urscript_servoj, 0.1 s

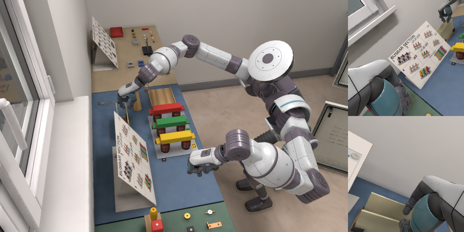R joints 148 28 -100 80 70 -75 67, 959 -97 170, 8 0 -100, 97 -22 7, 2, tips 22 42 151, 24 73 153, 9 55 90. L joints 140 72 -63 84 97 -92 -9, 716 549 305, 0 0 -100, -91 42 0, 0, tips 30 -55 100, 26 -59 154, 8 -55 93. Torso joints 250. Base. Camera 988 1241 1262, -17 -73 -66, -98 21 2
servoj([2.5855, 0.4968, -1.7399, 1.3918, 1.2299, -1.3036, 1.1693]) # right
rq_move(251) # right
set_thumb([0.022, 0.042, 0.151]) # right
set_index([0.024, 0.073, 0.153]) # right
set_middle([0.009, 0.055, 0.090]) # right
servoj([2.4464, 1.2592, -1.1062, 1.4642, 1.6947, -1.6106, -0.1639]) # left
rq_move(255) # left
set_thumb([0.030, -0.055, 0.100]) # left
set_index([0.026, -0.059, 0.154]) # left
set_middle([0.008, -0.055, 0.093]) # left
set_torso([0.250])
set_base([0.000, 0.000, 0.0000])

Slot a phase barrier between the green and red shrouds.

servoj([2.5697, 0.4969, -1.7416, 1.3995, 1.2147, -1.2963, 1.1827]) # right
rq_move(233) # right
set_thumb([0.022, 0.036, 0.153]) # right
set_index([0.023, 0.080, 0.155]) # right
set_middle([0.009, 0.055, 0.093]) # right
set_base([0.000, 0.000, 0.0001])
